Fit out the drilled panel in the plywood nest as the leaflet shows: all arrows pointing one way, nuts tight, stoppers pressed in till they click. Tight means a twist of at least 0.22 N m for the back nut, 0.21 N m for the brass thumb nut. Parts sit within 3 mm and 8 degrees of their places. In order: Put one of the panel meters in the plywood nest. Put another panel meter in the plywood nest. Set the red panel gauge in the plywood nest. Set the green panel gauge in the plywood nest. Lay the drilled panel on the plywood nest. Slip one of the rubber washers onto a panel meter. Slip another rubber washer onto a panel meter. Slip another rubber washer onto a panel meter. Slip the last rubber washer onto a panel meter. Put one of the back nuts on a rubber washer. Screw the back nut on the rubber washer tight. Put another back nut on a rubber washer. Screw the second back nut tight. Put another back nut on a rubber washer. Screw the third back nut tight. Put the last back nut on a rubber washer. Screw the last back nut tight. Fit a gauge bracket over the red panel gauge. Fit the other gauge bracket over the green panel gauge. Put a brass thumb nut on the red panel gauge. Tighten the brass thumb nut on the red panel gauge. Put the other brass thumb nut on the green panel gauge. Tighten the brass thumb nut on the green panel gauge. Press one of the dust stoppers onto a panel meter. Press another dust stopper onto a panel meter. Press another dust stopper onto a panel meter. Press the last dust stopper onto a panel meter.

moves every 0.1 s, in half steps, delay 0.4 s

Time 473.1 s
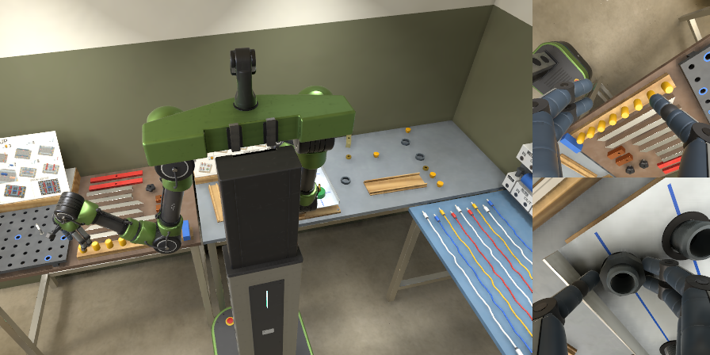C542 R501837619500600500597500477045t500468646i512531647m488530647e532788530 L322790484500600500413500549064t500541645i512460646m488460646e405787486

R501498498500540500500t500518495i500482496m500484496
R501496498500538500500t500517495i500483496m500485496
Rt500516495i500484496m500486496
Rt500515496i500485496m500487497
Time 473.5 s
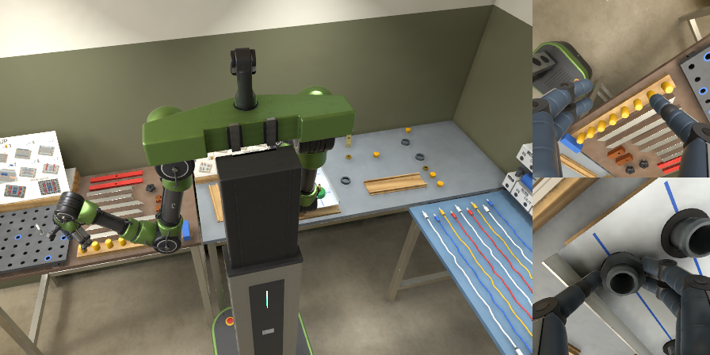C542 R501837619500600500596499472040t500472645i512529646m488528646e532788530 L322790484500600500413500549064t500541645i512460646m488460646e405787486

R500498500502506501500t500514496m500488497
Ri500486496
Rt500513497i500486497
Rt500510498i500489498m500491498
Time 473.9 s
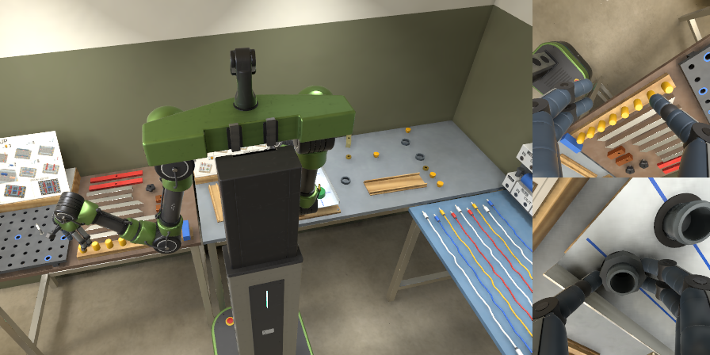C542 R501837619501600499590499456039t500471645i512529647m488528646e532788527 L322790484500600500413500549064t500541645i512460646m488460646e405787486

R501498498500502500500t500503499i500496499m500497499
R501498498498500499500t500499500i500501500m500501500
R502490497t500498500i500502500m500502500
R504476498t500497500i500503500m500503500
R513454498t500496500i500504500m500504500
R527436497500502500500t500492500i500507500m500508500
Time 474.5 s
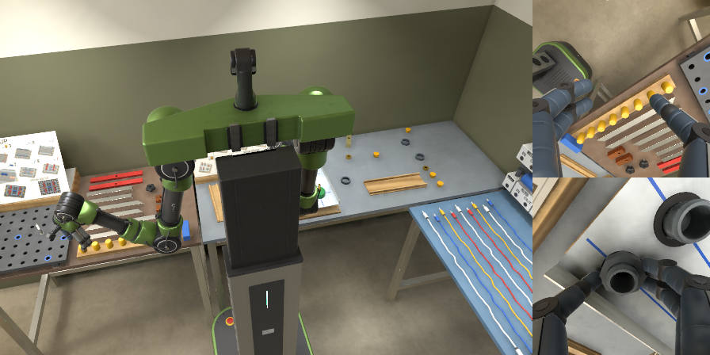C542 R501837619500600500590499456040t500471645i512529647m488528646e532789527 L322790484500600500413500549064t500541645i512460646m488460646e405787486

R558422497i500505500
R590418497500504500500
R619426498500506500500t500498501
R638438498500506500500
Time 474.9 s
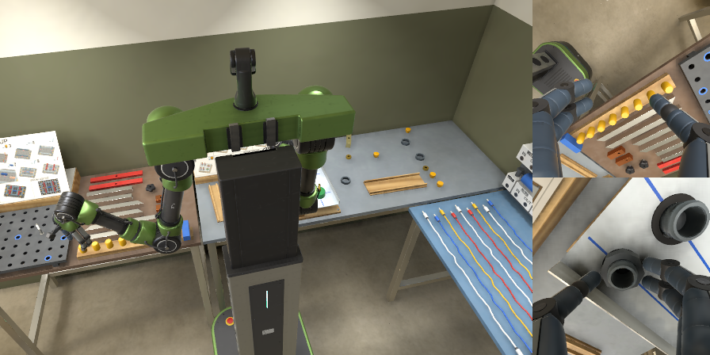C542 R501834619501600499590499456047t500468645i512533647m488531646e532788527 L322790484500600500413500549064t500541645i512460646m488460646e405787486

R651460496500506500500
R658476495500506500500
R663490496498506499500
R663496496498506499500
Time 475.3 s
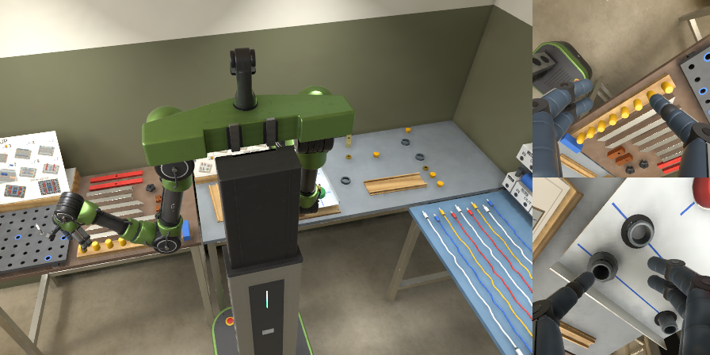C542 R512821619501600499589499454059t500461645i512537647m488538646e534788528 L322790484500600500413500549064t500541645i512460646m488460646e405787486

R663502496498506499500
R663510496501506498500
R655528496501506498500
R646548495501506498500
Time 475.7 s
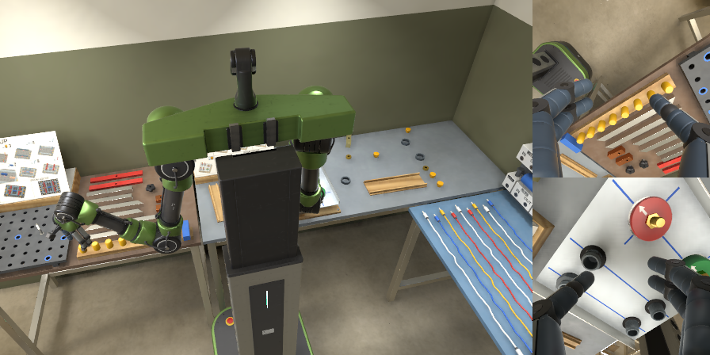C542 R536816618500600500587500451060t500461646i512537647m488538646e538788529 L322790484500600500413500549064t500541645i512460646m488460646e405787486

R629564494
R607568496500504500500
R579560495
R555544497501502498500
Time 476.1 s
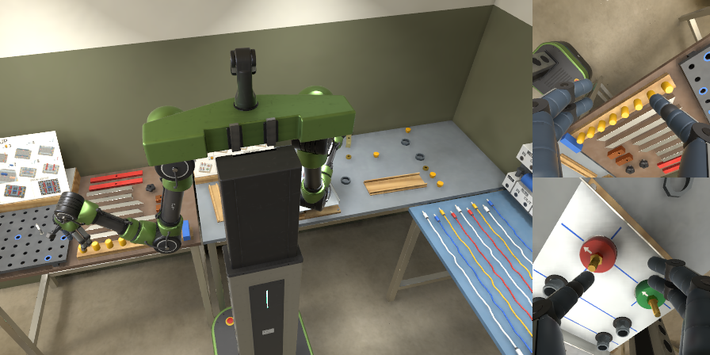C542 R562818618500600500586500448060t500461646i512537647m488538646e544787533 L322790484500600500413500549064t500541645i512460646m488460646e405787486

R530526497
hold
hold
hold
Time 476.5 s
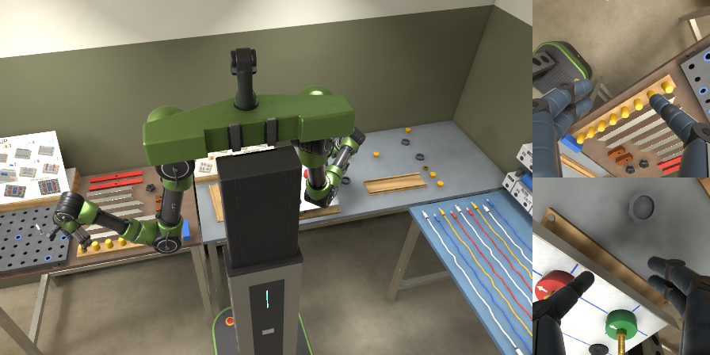C542 R580828618499600499584500446060t500461646i512537647m488538646e550786536 L323790484500600500413500549064t500541645i512460646m488460646e405787486

hold
hold
hold
hold
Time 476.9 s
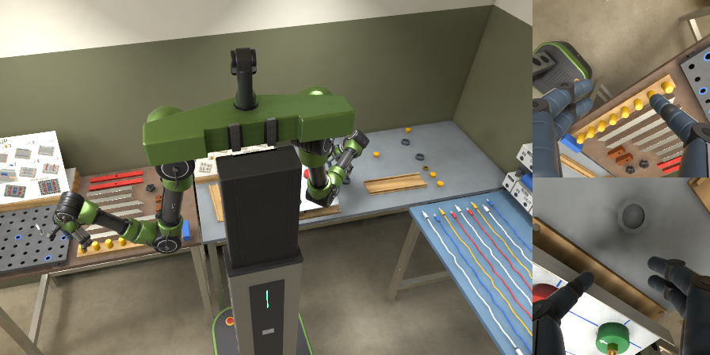C542 R584831617500600500584500446060t500461646i512537647m488538646e551785537 L323790484500600500413500549064t500541645i512460646m488460646e405787486

R499500497
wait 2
B500498500
B501493500
B503485500
B505476500
B506468500
B507460500
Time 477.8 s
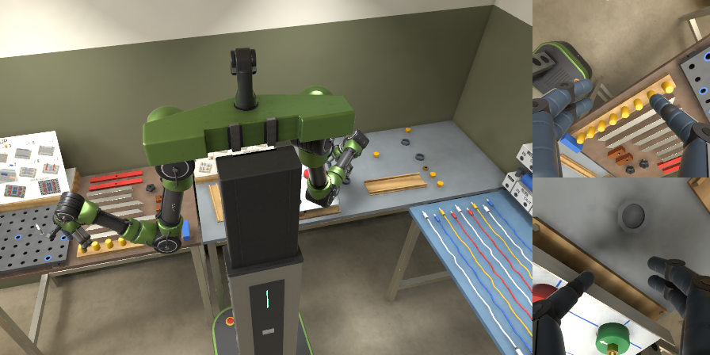C542 R584831617501600500584499446060t500461646i512537647m488538646e551785537 L323790484500600500413500549064t500541645i512460646m488460646e405787486

B509453499
B510447499
B511443500
B511438500
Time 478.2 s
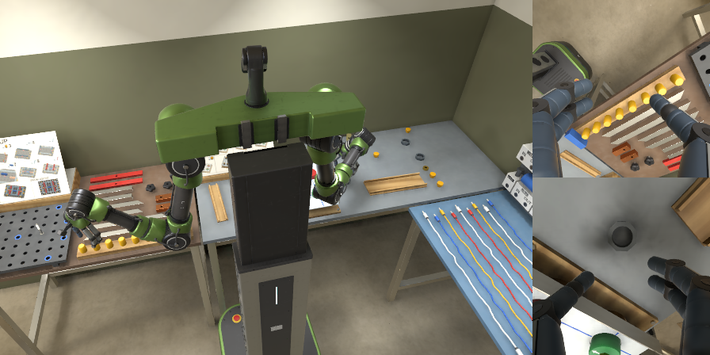C542 R594831622501600500584499446060t500461646i512537647m488538646e559785541 L333790488500600500413500549064t500541645i512460646m488460646e414787489

B512434499
R503500499 B513431499
B513429500
B513427500
